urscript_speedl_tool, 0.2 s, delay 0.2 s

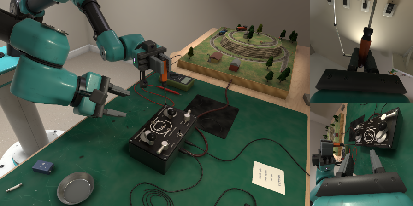R -73 316 419, 81 50 30, -13 66 -74, 44. L 37 267 542, 56 -5 -83, 83 -5 56, 17. Camera 465, 3 60 80, 100 -4 0

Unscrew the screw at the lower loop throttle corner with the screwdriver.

speedl(in_tool([0.000, 0.000, 0.000, 0.00, 0.00, 0.00]), a=5) # right
rq_move(135) # right
speedl(in_tool([-0.001, 0.007, 0.001, -0.78, 0.02, -0.14]), a=5) # left
rq_move(255) # left
